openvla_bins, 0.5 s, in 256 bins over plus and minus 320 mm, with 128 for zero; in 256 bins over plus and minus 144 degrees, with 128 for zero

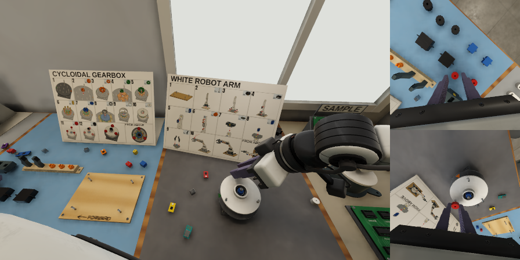R 129 119 430, -31 40 86, -75 46 -48, 24. L -685 171 480, 0 73 69, -71 49 -51, 41. Base. Head 18 44. Camera 492, 0 -72 -69

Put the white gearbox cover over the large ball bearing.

128 131 131 128 128 128 67 128 134 133 128 128 128 82 128 128 128 128 128
